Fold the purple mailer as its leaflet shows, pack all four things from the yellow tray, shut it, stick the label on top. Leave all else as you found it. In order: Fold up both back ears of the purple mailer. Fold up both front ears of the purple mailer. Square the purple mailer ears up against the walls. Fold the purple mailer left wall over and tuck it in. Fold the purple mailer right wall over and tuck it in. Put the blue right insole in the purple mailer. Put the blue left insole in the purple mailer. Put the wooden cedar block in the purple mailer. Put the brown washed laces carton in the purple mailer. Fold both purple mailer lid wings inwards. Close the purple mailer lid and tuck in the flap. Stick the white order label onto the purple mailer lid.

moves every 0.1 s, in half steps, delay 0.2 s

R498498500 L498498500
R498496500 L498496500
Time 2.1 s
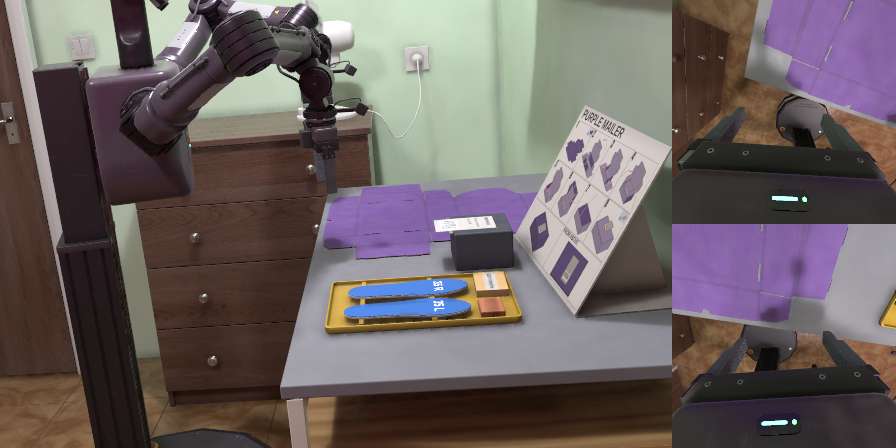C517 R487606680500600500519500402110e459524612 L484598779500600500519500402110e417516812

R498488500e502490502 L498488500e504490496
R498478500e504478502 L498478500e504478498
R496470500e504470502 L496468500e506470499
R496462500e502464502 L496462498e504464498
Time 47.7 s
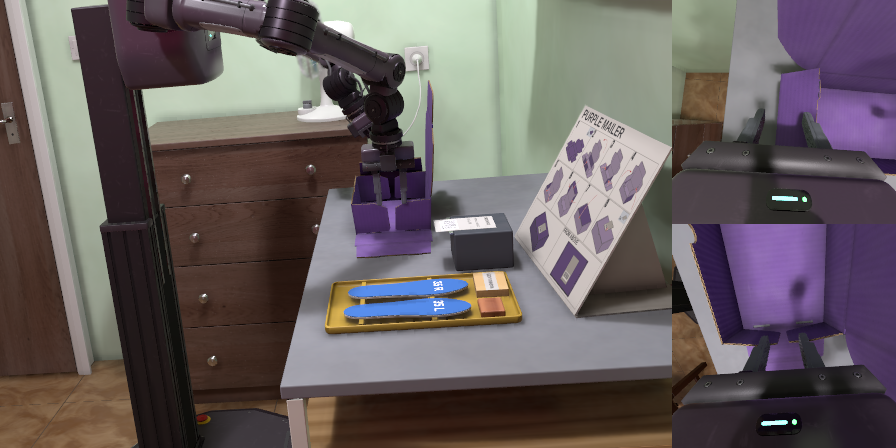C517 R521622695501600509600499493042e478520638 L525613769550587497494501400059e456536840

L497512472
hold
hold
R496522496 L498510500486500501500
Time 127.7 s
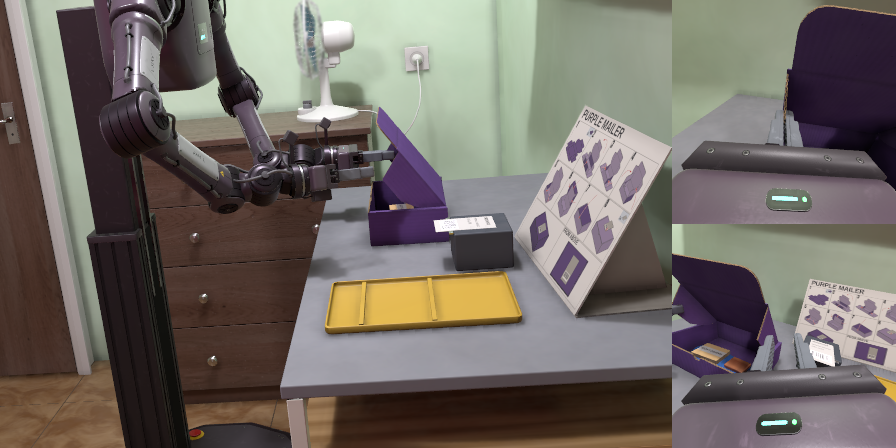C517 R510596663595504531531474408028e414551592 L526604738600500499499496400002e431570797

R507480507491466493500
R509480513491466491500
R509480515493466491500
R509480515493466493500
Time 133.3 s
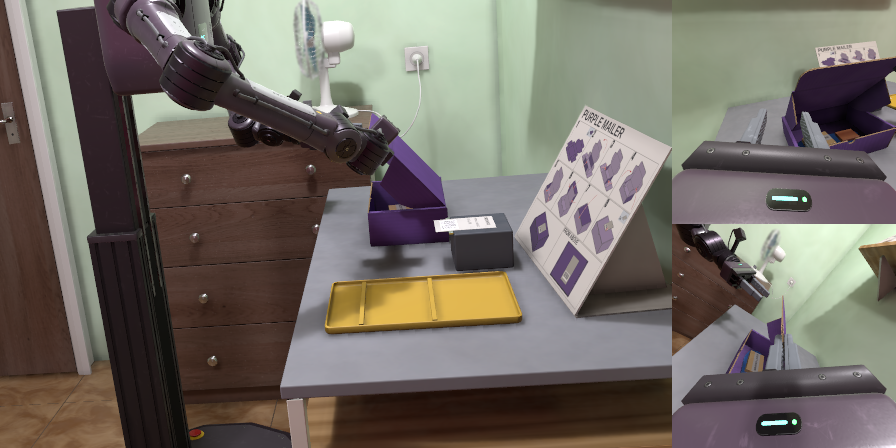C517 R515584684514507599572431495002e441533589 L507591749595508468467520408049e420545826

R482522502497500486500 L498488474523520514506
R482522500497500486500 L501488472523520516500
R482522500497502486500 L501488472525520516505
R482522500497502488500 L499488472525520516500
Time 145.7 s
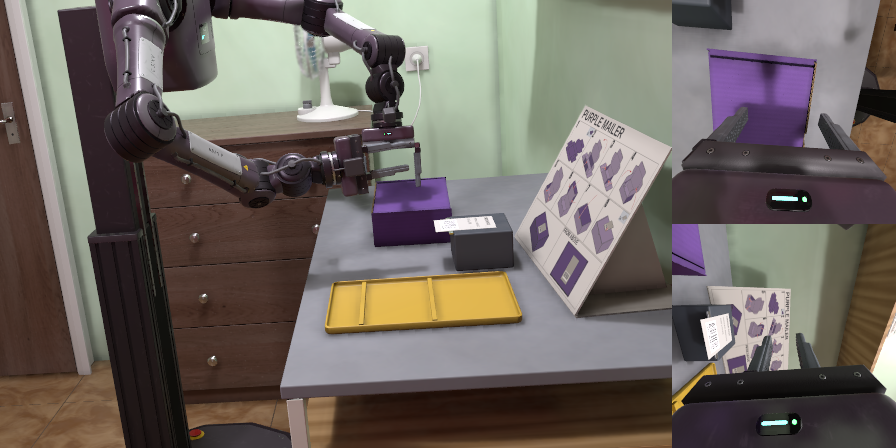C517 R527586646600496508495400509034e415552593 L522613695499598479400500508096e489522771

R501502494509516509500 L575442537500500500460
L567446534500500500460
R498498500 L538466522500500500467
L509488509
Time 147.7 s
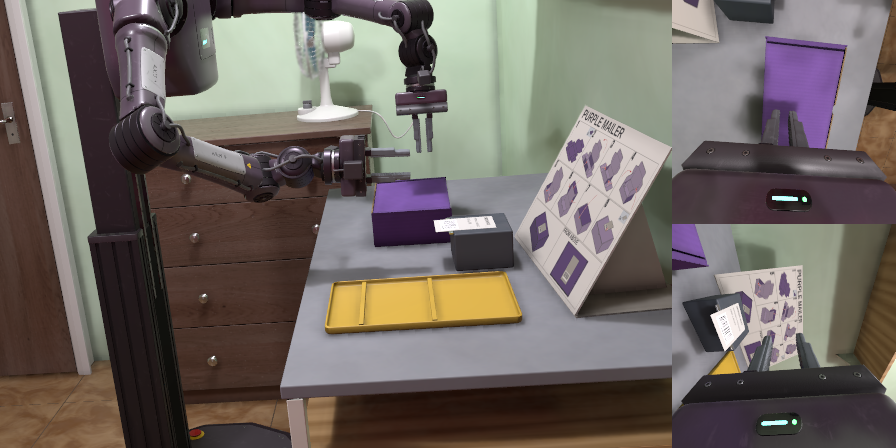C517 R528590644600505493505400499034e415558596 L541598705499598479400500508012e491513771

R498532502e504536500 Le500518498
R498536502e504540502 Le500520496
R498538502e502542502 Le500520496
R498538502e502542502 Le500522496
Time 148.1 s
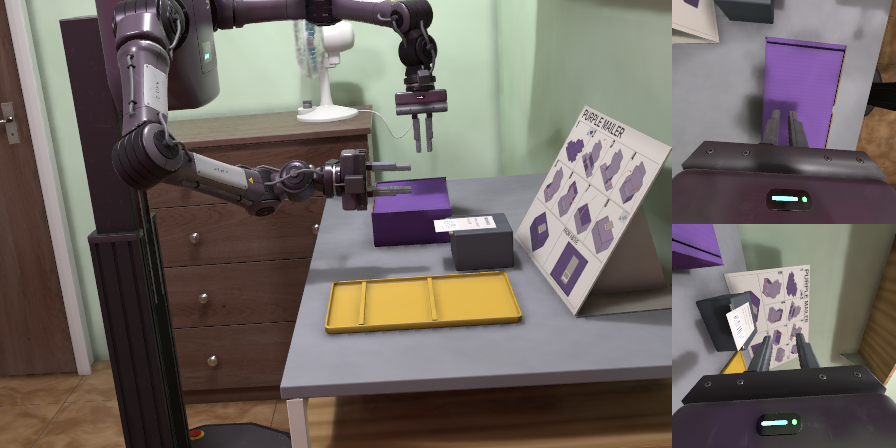C517 R528598644600505493505400499034e415565596 L541598705499598479400500508012e491517772

R498538502e504542502 Le500522496
R498540504e504542502 Le501520494
R498538504e504542502 Le501520494
R498536502e502540500 Le501520492
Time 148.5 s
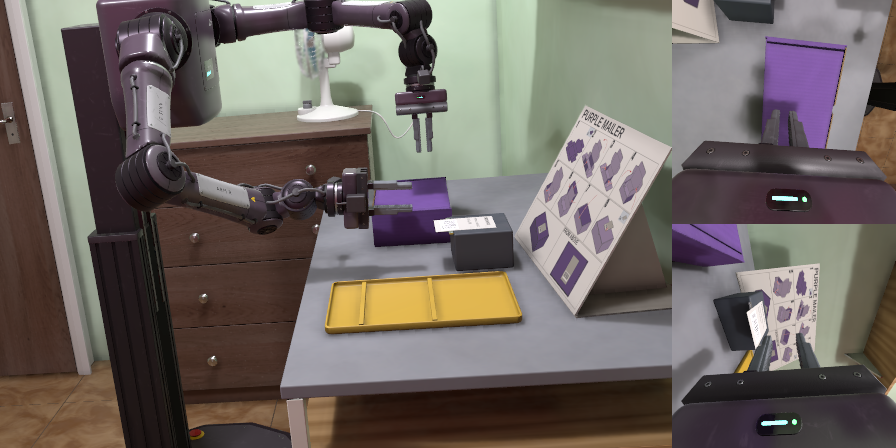C517 R528607644600505493505400499034e415574596 L541598705499598479400500508012e491521772

R498534502e502538500 Le499520492
R498530502e502534500 Le499518492
R498524502e502530500 Le499516492
R498520502e502524500 Le501514492
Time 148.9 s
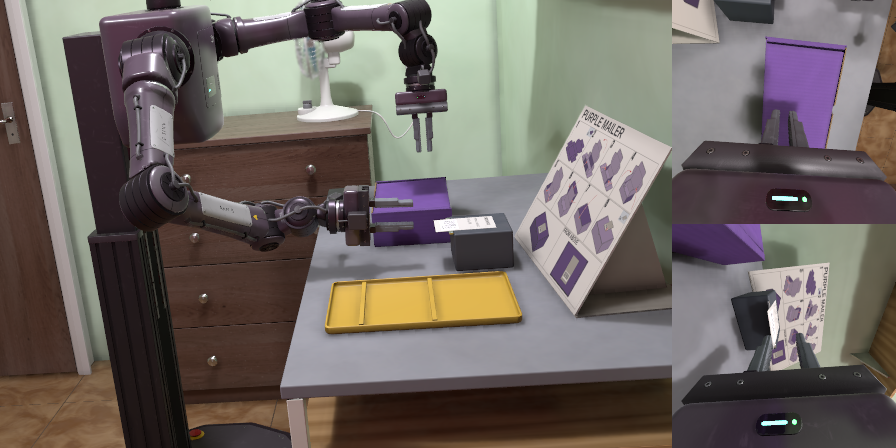C517 R528616644600505493505400499034e415583596 L541598705499598479400500508012e491526772

R498516502e502518502 Le501510492
R498510502e502514502 L498500502
R498506502
hold
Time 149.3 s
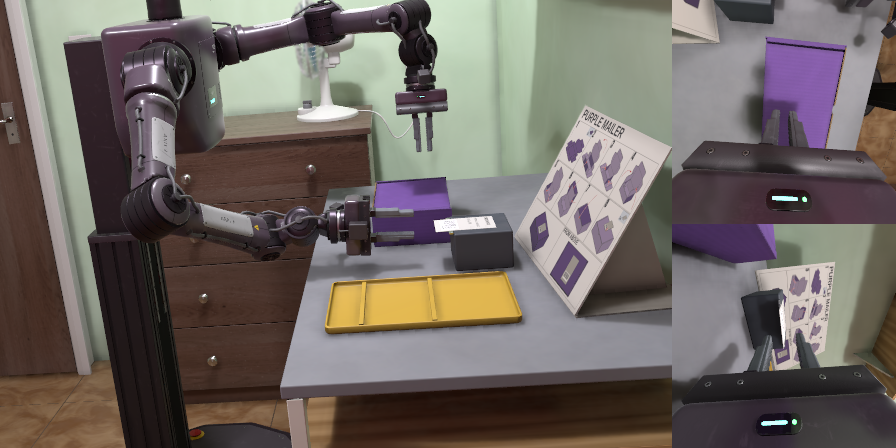C517 R528620644600505493505400499034e415588596 L541597705499598479400500508012e491528772

hold
hold
R516500501500500500497
R534500499
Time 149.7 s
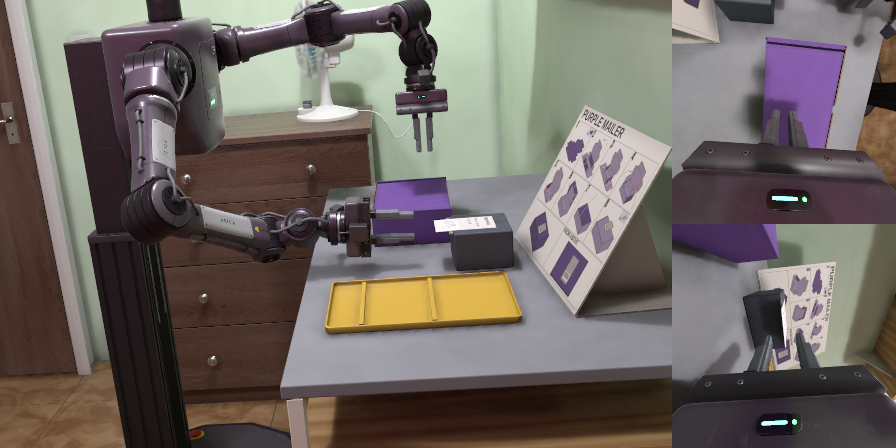C517 R528620644600505493505400499034e415589596 L541598704499598479400500508012e491529772

R540500498
R540502500500498502500
R538500500500498502491
R534500497500498502469
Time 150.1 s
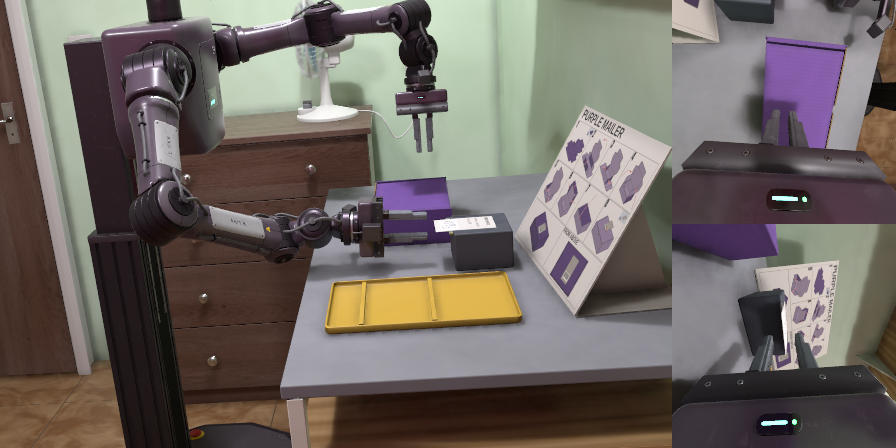C517 R536621643600505493505400499031e418590597 L541598705498598479400500508012e491529772

R522500500500500500500
R510498501
hold
R504502502
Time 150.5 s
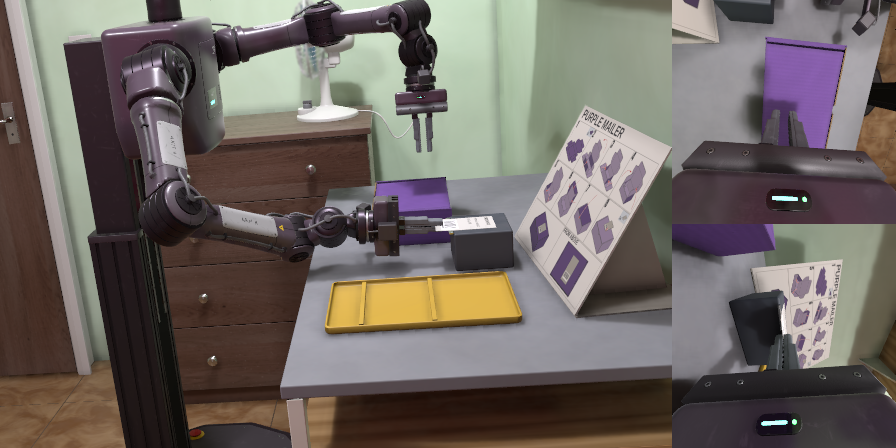C517 R542621643600505494505400499000e422591599 L541598704499598479400500508012e491529772

hold
hold
hold
R494488503
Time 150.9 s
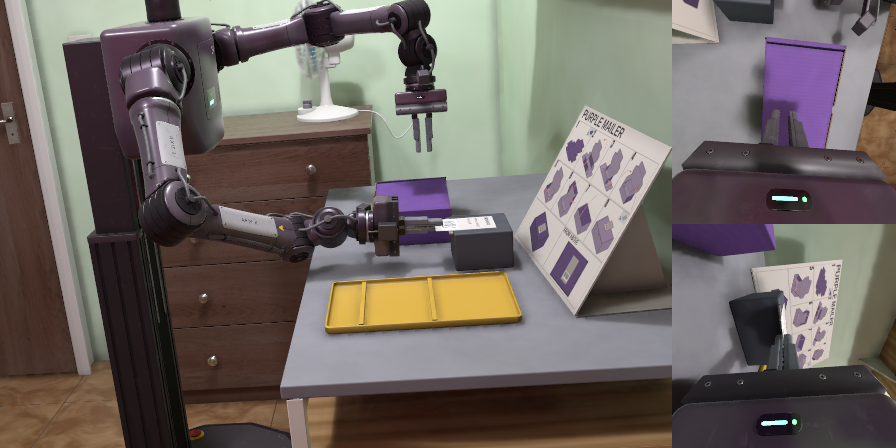C517 R542621643600505494505400499000e422591599 L541598704499598479400500508012e491529772

R484474505
R473464508
R469460511
R468458537
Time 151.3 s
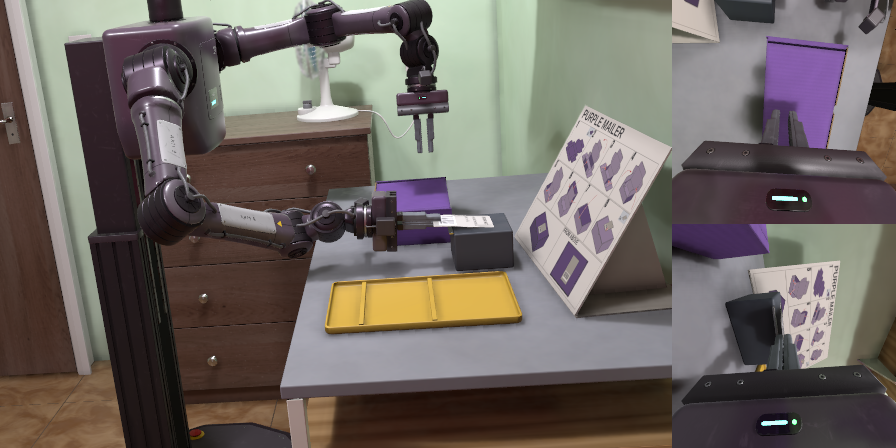C517 R541618643600506494506400499000e421590598 L542598705498598479400500508012e491529772

R468458563
R469462577e513530531
R468468585
R470478590
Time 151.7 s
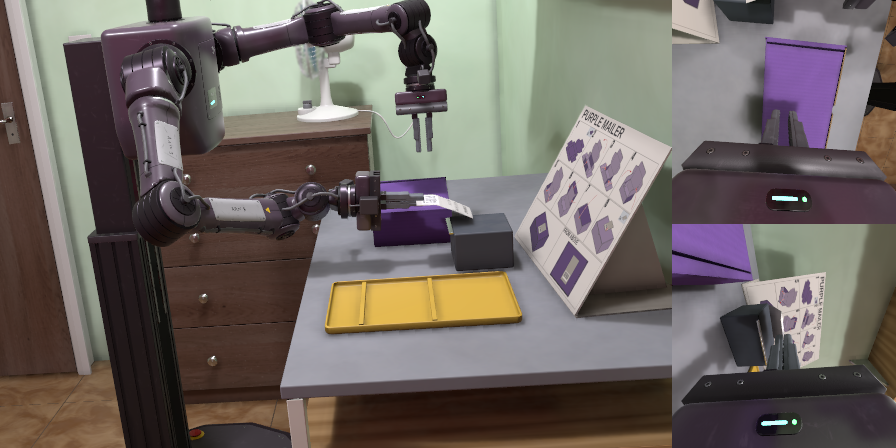C517 R534609653600506494506400499000e419591598 L541598704499598479400500508012e491529772

R471490592500502500500
R471496594
R473500594498502500500
R475502594e493544598
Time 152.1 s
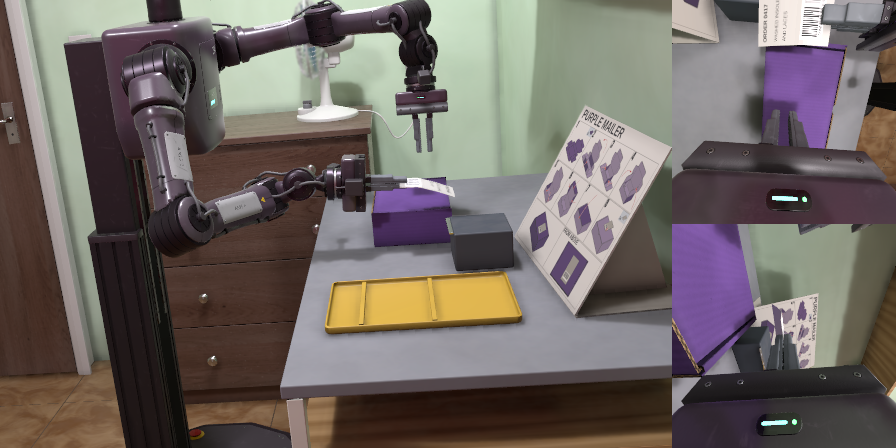C517 R527605672600506493506400499000e422601610 L541598705498598479400500508012e491529772

R475502594500502500500e474540606
R478504588e473530602
R485508581
R496516570500500502500
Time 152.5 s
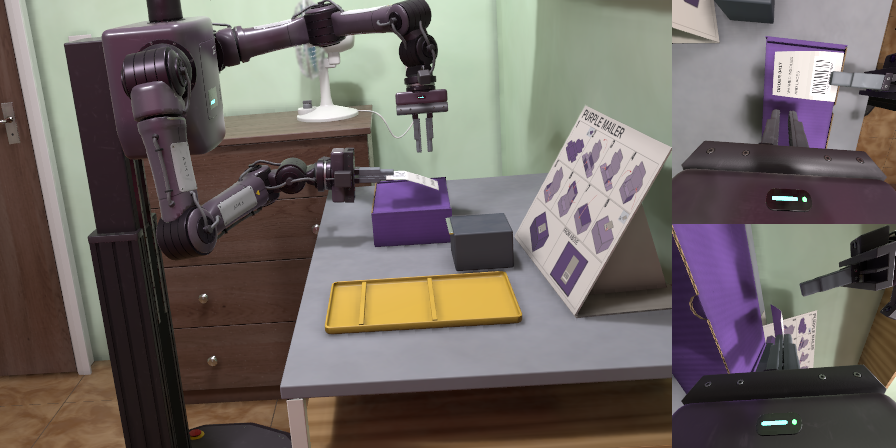C517 R522606693599506492506400500000e419611632 L541598705498598479400500508012e491529772

R507520553
R505512529
R499504508
R496500500
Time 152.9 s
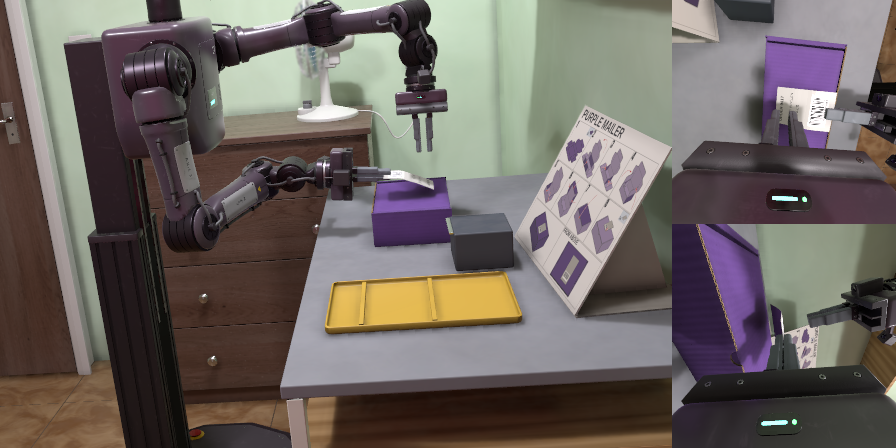C517 R522609707599507491507400500000e418613648 L541598705498598479400500508012e491529772

hold
hold
hold
R500500498
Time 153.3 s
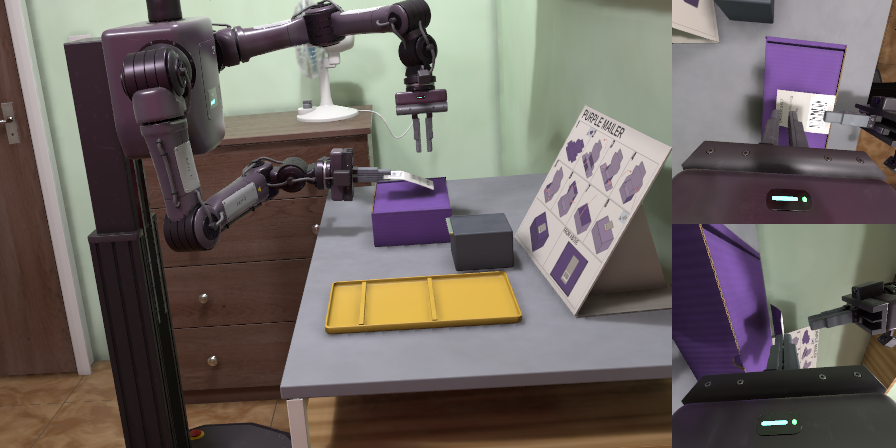C517 R522609708599507492507400500000e418613649 L541598705499598479400500508012e491529772

R500500496
hold
hold
hold
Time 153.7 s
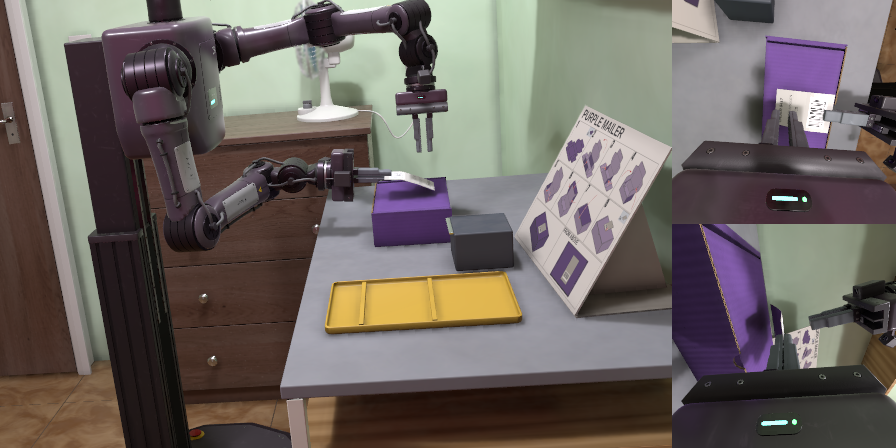C517 R522610707599507492507400500000e419613649 L541598705498598479400500508012e491529772

R496516498502500500500 L496536500e500500498
R496534498 L496576500e500502498
R496534498 L498588500e503514492
R498522500 L498580498500502500500e503522484
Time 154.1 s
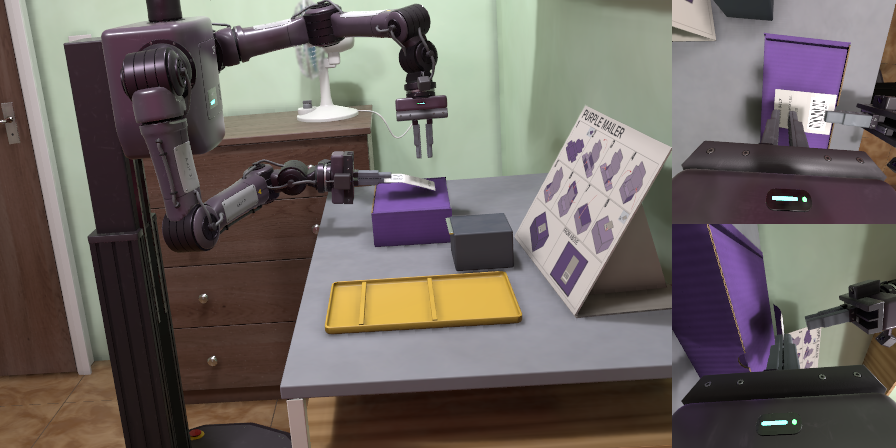C517 R522612707599507492507400499000e418613649 L541604705498598479400500508012e491529772

R498510500 L496556500
L496528500
R496498500 L498514500
L496514500
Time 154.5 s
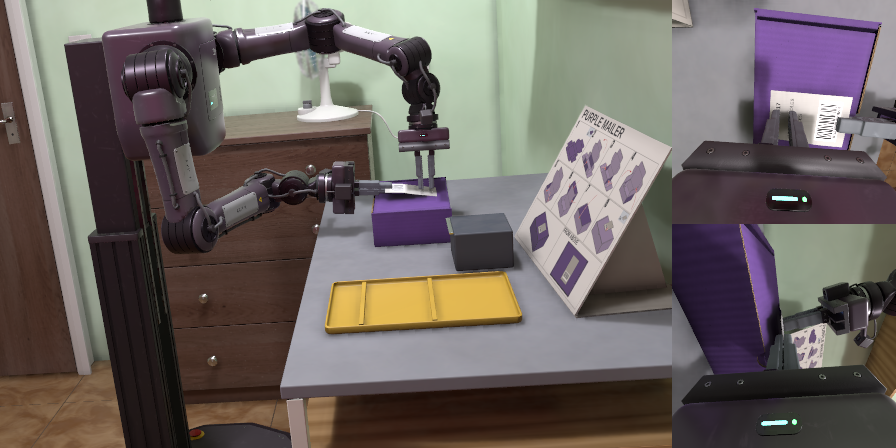C517 R522617707599507492507400499000e418614649 L541619705498598479400500509012e491533771

hold
hold
R496496500500500500510
R496496500500500500508
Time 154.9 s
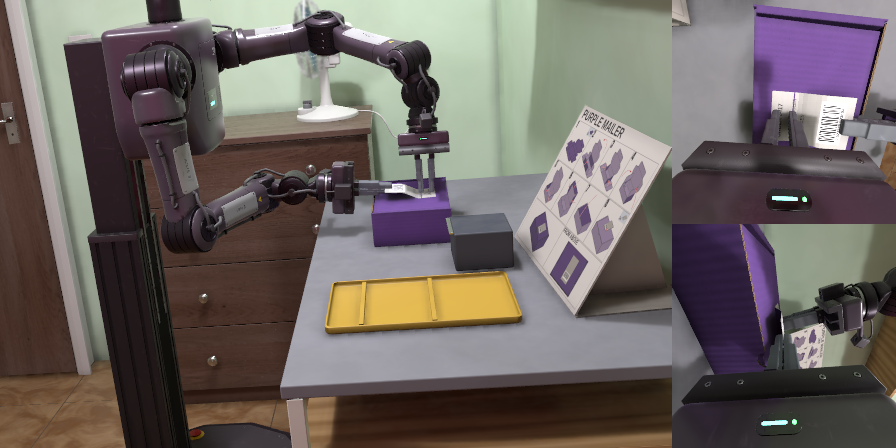C517 R522617707599507492507400499000e418614649 L541620705498598479400500509012e491534771

hold
R494496499
R484496501
R476498502
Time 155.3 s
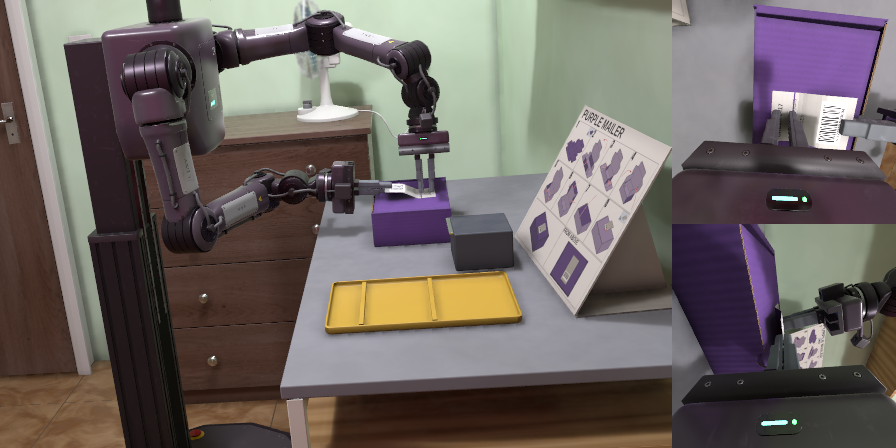C517 R522617707599508492508400499001e418614649 L541620705498598479400500509012e491534771

R472498501 L498506500
R474496498500500500509e478498498 L496506500500500500515
R482488478500492500500e479494464 L490506501
R488480459500484500517 L484506501500500500529
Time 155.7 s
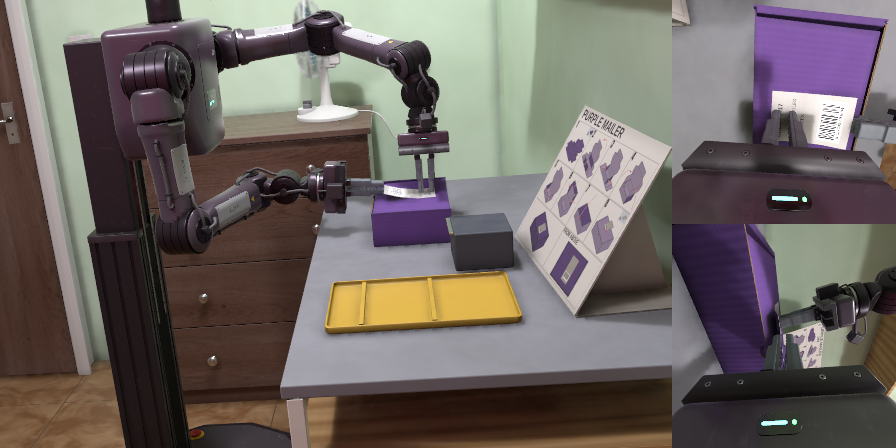C517 R517616707599508492508400499006e415614648 L541620705499598479400500509012e491534771

R489476449500480502500 L480506500502500502500
R487474449500480502522 L482506500502500502533
R489474449500480502500 L484506501
R490476451500480502508 L482506502500500500519
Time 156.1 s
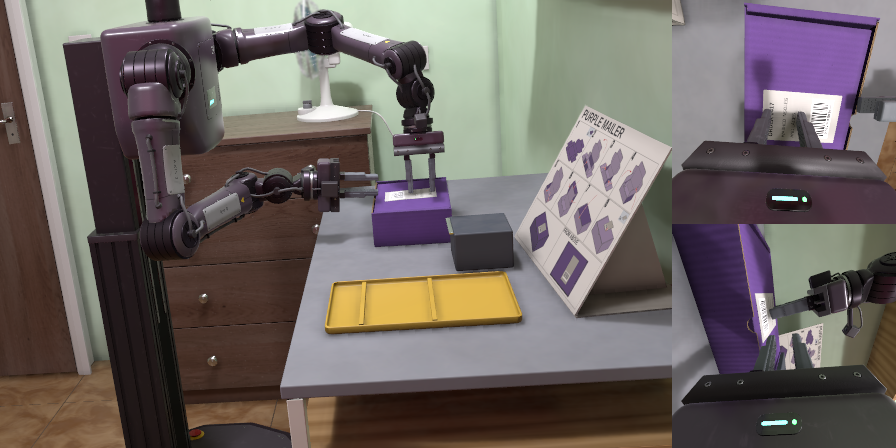C517 R514612699600509504509400500030e411612634 L538620705499598479400500509044e491534773

R488476453500480502500 L478506504500500502500
R488476457500480502500 L482506504500500502515
R492484473500488500500 L478506504
L482504502
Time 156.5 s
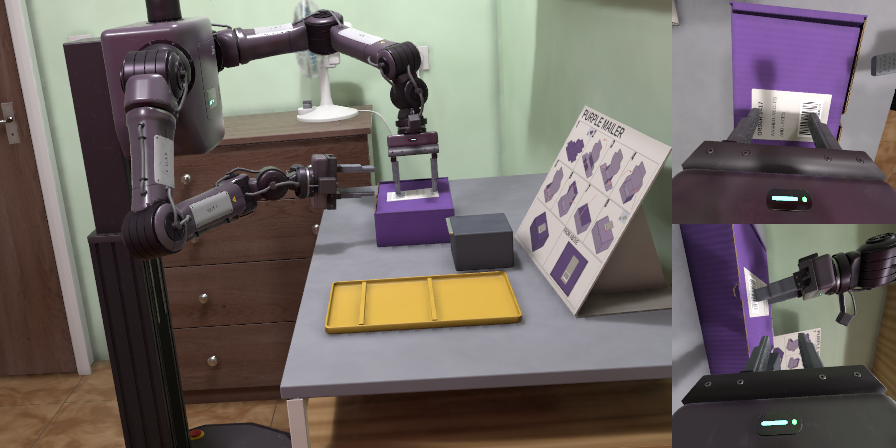C517 R512607688598511519511401502040e410602611 L535621705499598479400501508077e491534776

L484504503
L490504503
hold
hold
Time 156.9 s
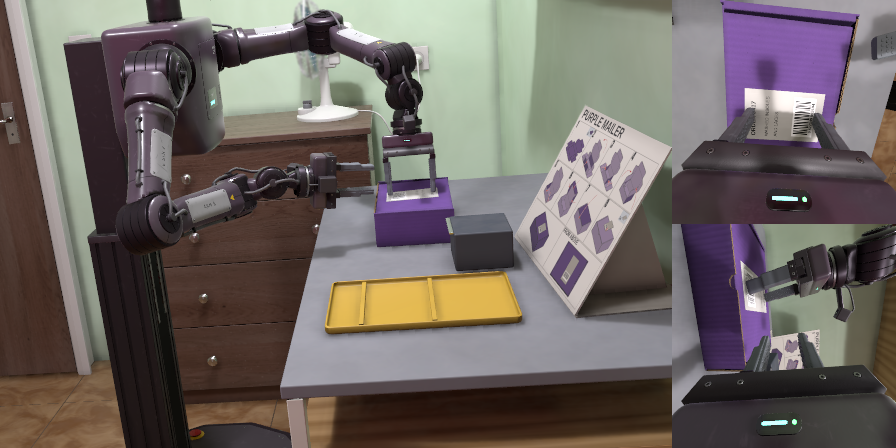C517 R511606685597511522510401502040e410597603 L533621705500598479400502508084e490534778

hold
hold
R498498502
hold
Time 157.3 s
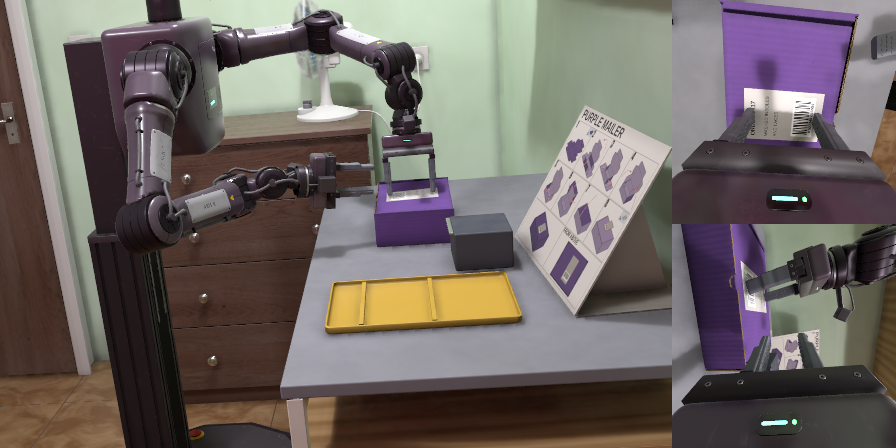C517 R511606685597511522510401502040e409597604 L533621705500598479400502508084e490534778

hold
R486494477500494502515 L494480503500500504504
R477486450500490504530 L491458507500500504508
R471484439500490504500 L490444519
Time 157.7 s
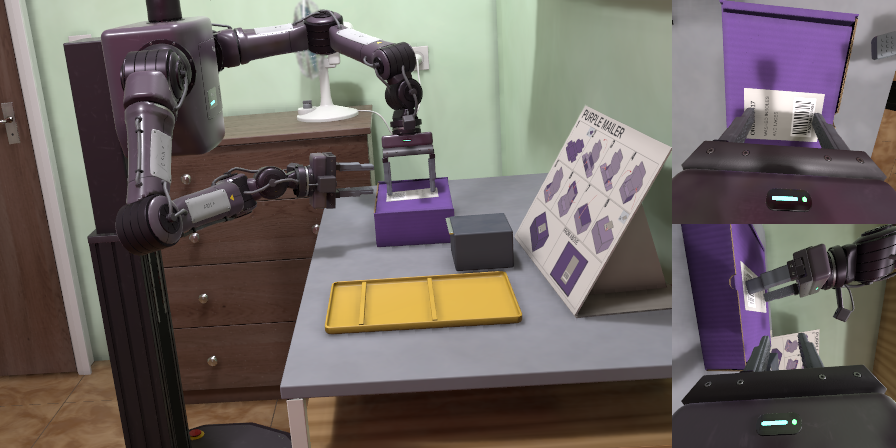C517 R511605685597511523511401502040e409597604 L532620705499598479400501509084e490534778

R471484441500488504540 L487446537500500500511
R473484445498488504534 L485448555e482462547
R475484445498490504534 L482450569500500502503e475454552
R475484443498488504500 L481450575e471460554
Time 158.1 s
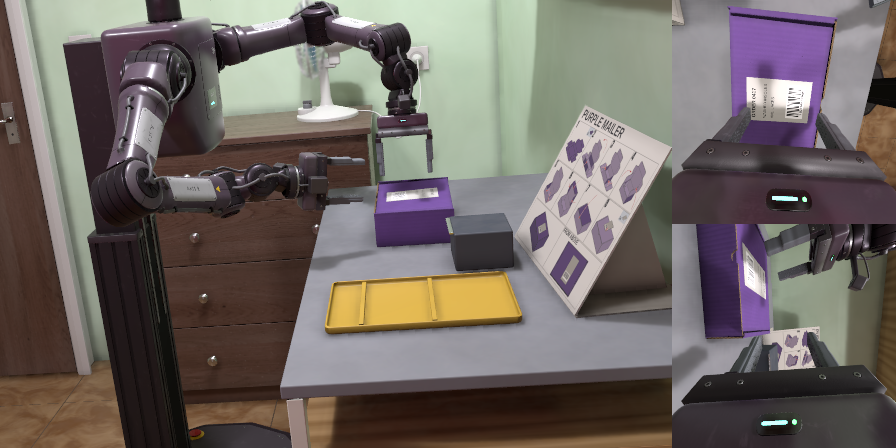C517 R505602671594514531514401504073e407578587 L530609711499598479400501509095e489529783

R475486447498488504500 L479450572e465458553
R483492468 L479450570e461460553
L480454564e462460541
L488472541e478472518
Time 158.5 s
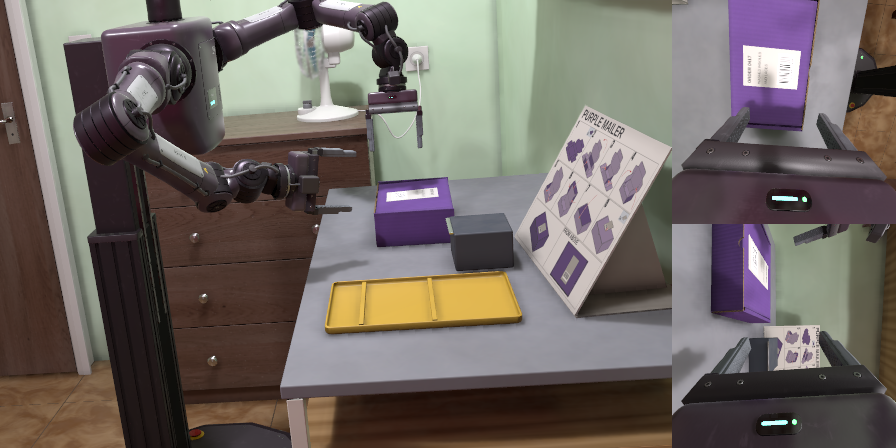C517 R500599659591518539517402507100e407549577 L526598726498598479400500508098e481519796

L497490516500500500503
hold
hold
hold
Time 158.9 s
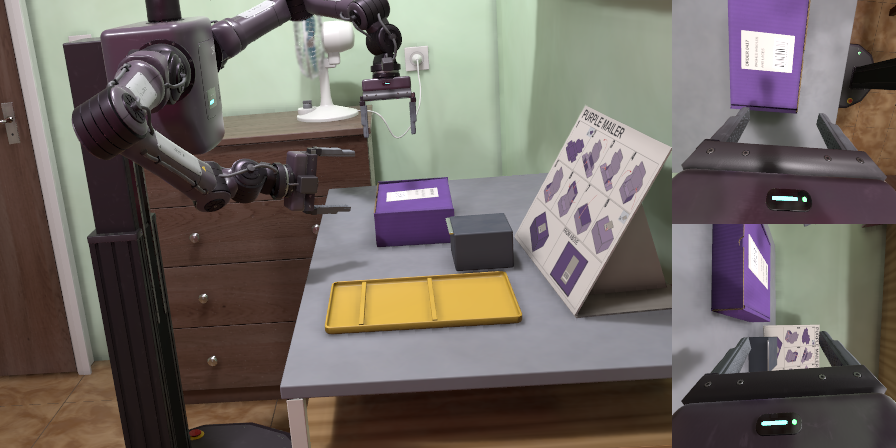C517 R500599659591518538516402507100e408547576 L524593734498598479400500508098e476513803

hold
hold
hold
hold
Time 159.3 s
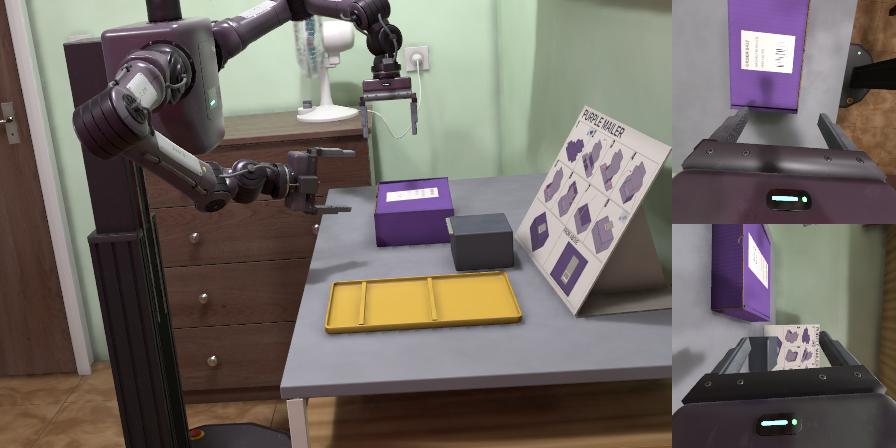C517 R500599659591518538516402507100e408547576 L524593734498598479400500508101e476514803

hold
hold
L498498500
hold
